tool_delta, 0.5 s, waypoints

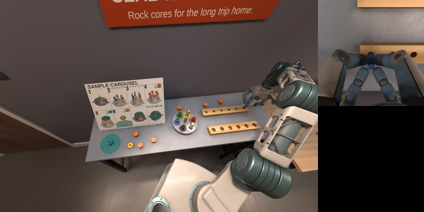R 591 629 461, 0 100 0, -79 0 61, 18, tips 0 -18 157, 18 0 158, 0 19 157, -20 0 157. Base. Head 31 55. Camera 714, 0 82 57, 100 0 0

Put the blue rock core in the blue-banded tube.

R500500500500500500482t500506500i491500499m500493499r507500500
